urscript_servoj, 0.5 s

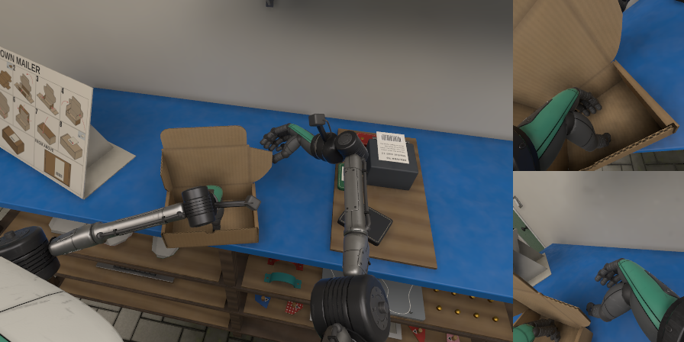R joints 74 22 -33 42 95 -66 0, 710 -123 922, -20 79 -58, 97 25 1, 46, tips 15 17 124, 21 77 125, 4 77 125, -13 78 121, -27 80 109. L joints 69 13 -69 91 22 -96 79, 557 -26 817, 0 -1 -100, -96 -27 0, 49, tips 15 -14 124, 21 -78 125, 4 -78 125, -13 -80 121, -27 -82 110. Torso joints 191. Base. Camera 118 -210 1513, 66 13 -74, 19 -98 0
servoj([1.2937, 0.3810, -0.5755, 0.7401, 1.6513, -1.1514, -0.0024]) # right
rq_move(134) # right
set_thumb([0.015, 0.017, 0.124]) # right
set_index([0.021, 0.077, 0.125]) # right
set_middle([0.004, 0.077, 0.125]) # right
set_ring([-0.013, 0.078, 0.121]) # right
set_little([-0.027, 0.080, 0.109]) # right
servoj([1.2047, 0.2201, -1.2048, 1.5960, 0.3773, -1.6789, 1.3819]) # left
rq_move(124) # left
set_thumb([0.015, -0.014, 0.124]) # left
set_index([0.021, -0.078, 0.125]) # left
set_middle([0.004, -0.078, 0.125]) # left
set_ring([-0.013, -0.080, 0.121]) # left
set_little([-0.027, -0.082, 0.110]) # left
set_torso([0.191])
set_base([0.000, 0.000, 0.0000])

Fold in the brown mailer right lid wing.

servoj([1.1616, 0.4880, -0.5579, 1.0100, 1.6461, -1.1305, 0.1193]) # right
rq_move(118) # right
set_thumb([0.015, 0.014, 0.124]) # right
set_index([0.021, 0.080, 0.125]) # right
set_middle([0.004, 0.080, 0.125]) # right
set_ring([-0.013, 0.080, 0.121]) # right
set_little([-0.027, 0.083, 0.109]) # right
servoj([1.1989, 0.2132, -1.2081, 1.5720, 0.3894, -1.6692, 1.3722]) # left
rq_move(115) # left
set_index([0.022, -0.082, 0.126]) # left
set_middle([0.004, -0.082, 0.126]) # left
